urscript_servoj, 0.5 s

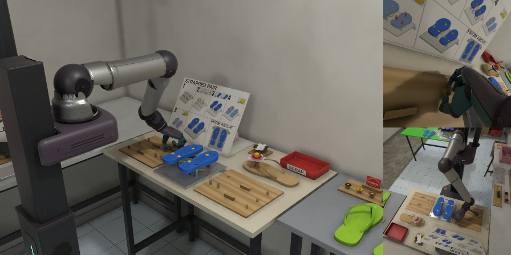R joints 0 91 42 77 60 -60 -50, 592 183 4, 0 0 -100, 87 -50 0, 14, tips 17 27 107, 18 67 108, 6 44 74, -10 40 66, -22 39 59. Torso joints 871. Base. Camera -463 -1082 800, 63 68 -38, 73 -69 -3
servoj([-0.0015, 1.5926, 0.7247, 1.3396, 1.0397, -1.0457, -0.8810])
rq_move(218)
set_thumb([0.017, 0.027, 0.107])
set_index([0.018, 0.067, 0.108])
set_middle([0.006, 0.044, 0.074])
set_ring([-0.010, 0.040, 0.066])
set_little([-0.022, 0.039, 0.059])
set_torso([0.871])
set_base([0.000, 0.000, 0.0000])

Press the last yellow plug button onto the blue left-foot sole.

servoj([-0.0093, 1.6109, 0.7174, 1.3205, 1.0321, -1.0383, -0.8766])
rq_move(229)
set_thumb([0.017, 0.032, 0.107])
set_index([0.018, 0.062, 0.108])
set_little([-0.021, 0.039, 0.059])
set_base([0.000, 0.000, -0.0001])
